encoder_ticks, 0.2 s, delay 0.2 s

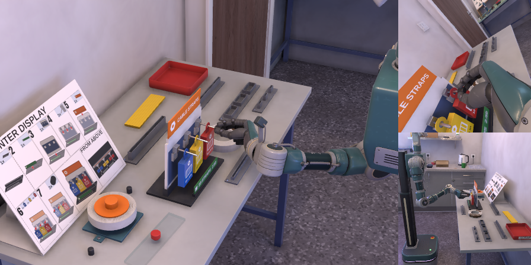R joints 5 12 -38 109 -67 -84 158, 534 -136 929, 98 -5 -18, -5 -100 0, 7, tips 15 35 124, 24 55 125, 6 59 125, -10 43 56, -22 42 51. Torso joints 722. Base. Camera -11 1247 1893, 34 -76 -55, -91 -41 0
2105,2190,1613,3283,1289,1092,3844,7,15,35,124,24,55,125,6,59,125,-10,43,56,-22,42,51,722,0,0,2048

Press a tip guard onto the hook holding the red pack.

2100,2190,1612,3288,1286,1090,3845,6,14,35,124,24,55,125,6,60,125,-10,43,56,-21,42,51,722,0,0,2048
